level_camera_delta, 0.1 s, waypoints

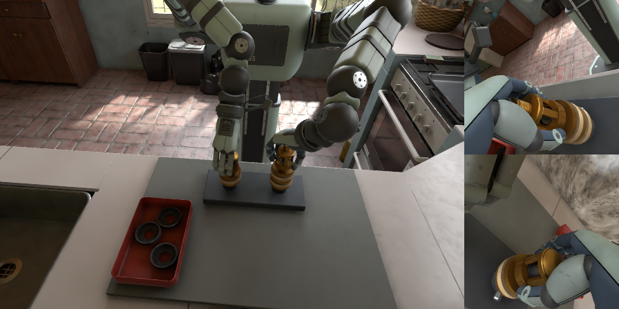R -1 499 494, -1 100 0, -21 0 -98, 42, tips 12 13 105, 18 68 106, 3 66 105, -11 61 102. L 134 472 481, 0 100 0, 63 0 -78, 41, tips 13 -15 104, 18 -70 105, 3 -69 106, -10 -63 102. Base. Camera 610, 1 69 73, 100 -1 0

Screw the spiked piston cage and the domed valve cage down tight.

R500500499501429500502t501498500i499499500m500502500r500508500 L500499503500430500502t499504500i500501500m501500500r500496500 B501500500
